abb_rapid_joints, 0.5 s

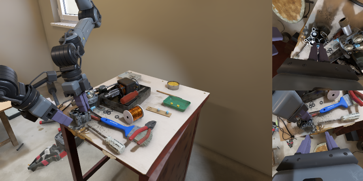R joints -14 -11 6 94 -73 -62 156, 303 -21 91, 5 59 -81, 100 -8 0, 50. L joints -3 24 -56 103 3 -80 79, 277 85 63, 18 8 -98, -40 92 0, 9. Torso joints 628. Base. Camera 768 -255 440, -51 72 -47, 81 59 1
T_ROB_R: MoveAbsJ [-14.0,-10.9,6.3,93.5,-72.8,-61.7,156.1], vmax, fine, tool0;
T_ROB_R: g_MoveTo 50.0;
T_ROB_L: MoveAbsJ [-2.9,24.1,-56.4,103.4,3.1,-79.9,79.5], vmax, fine, tool0;
T_ROB_L: g_MoveTo 9.4;
Set_torso [628.0];
Set_base [0.0,0.0,0.0];

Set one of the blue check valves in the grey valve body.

T_ROB_R: MoveAbsJ [-14.0,-10.9,6.3,93.6,-72.8,-61.7,156.1], vmax, fine, tool0;
T_ROB_L: MoveAbsJ [-13.8,9.5,-30.5,100.7,-10.2,-84.1,65.5], vmax, fine, tool0;
T_ROB_L: g_MoveTo 0.3;
Set_base [-0.1,-0.1,0.0];
